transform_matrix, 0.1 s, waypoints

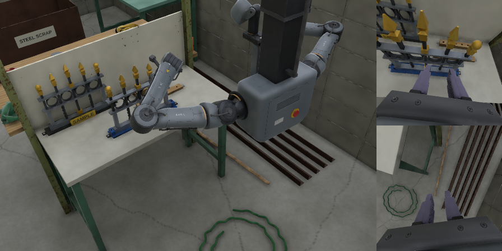R 460 -348 135, 22 14 -97, 54 -84 0, 27. L 470 339 298, 74 0 -67, 0 -100 0, 39. Base. Camera -856 937 1260, 65 -38 -66, -54 -84 -5
right matrix: 0.816 0.536 0.217 0.460 0.519 -0.844 0.137 -0.348 0.257 0.001 -0.966 0.135; gripper: 0.027
left matrix: 0.669 -0.001 0.743 0.470 -0.001 -1.000 -0.001 0.339 0.743 0.000 -0.669 0.298; gripper: 0.039
base: 0.000 0.000 0.000

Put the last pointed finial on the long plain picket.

right matrix: 0.818 0.531 0.222 0.460 0.514 -0.848 0.134 -0.348 0.259 0.005 -0.966 0.135
left matrix: 0.668 -0.012 0.744 0.461 -0.007 -1.000 -0.010 0.327 0.744 0.001 -0.668 0.293
